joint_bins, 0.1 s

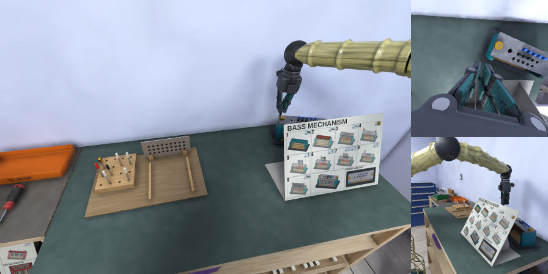R joints 121 47 49 83 -69 -76 35, 849 -415 226, 2 -3 -100, -16 -99 2, 9. Torso joints 686. Base. Head -5 41. Camera 134 -9 693, 75 -7 -65, -9 -100 0

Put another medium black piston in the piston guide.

128 131 127 121 130 127 120 18 128 128 128 128 128 128
